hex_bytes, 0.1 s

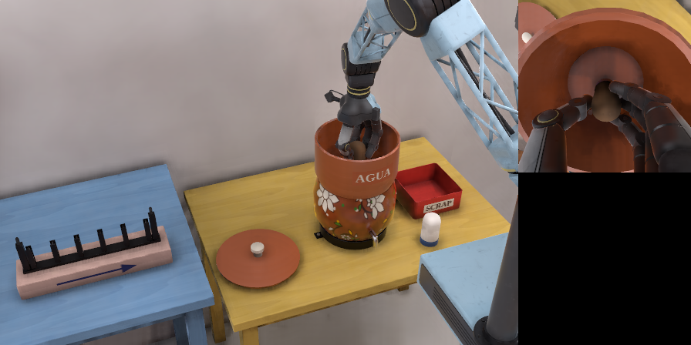R 220 1005 1465, 1 100 0, 69 0 73, 43, tips 0 -31 177, 30 16 177, 0 35 179, -30 16 177. Camera 1286, -3 59 81, 100 5 0

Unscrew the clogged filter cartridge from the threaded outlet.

7FA7FF7FE7FB8015A8CF8800800800800800800800800800800800800
